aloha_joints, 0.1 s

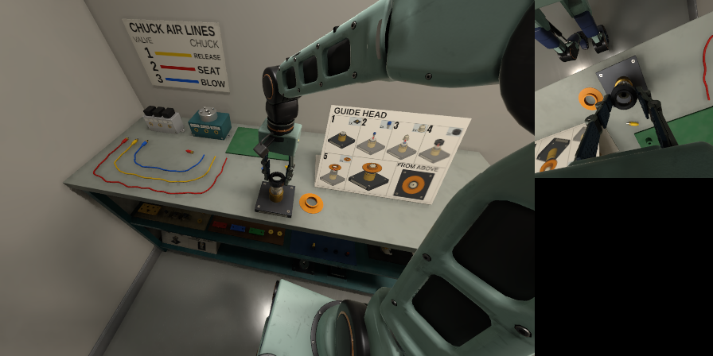R joints -9 11 33 110 -7 61 -136, 355 260 138, 1 0 -100, -2 100 0, 53. Torso joints 315. Base. Camera -8 161 567, 61 22 -76, 34 -94 0
[-0.163, 0.191, 0.572, 1.919, -0.119, 1.056, -2.373, 0.38, 0.315, 0.000, 0.000, 0.000]

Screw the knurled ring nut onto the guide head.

[-0.116, 0.215, 0.630, 1.946, -0.155, 1.019, -2.796, 0.28, 0.315, 0.000, 0.000, 0.000]
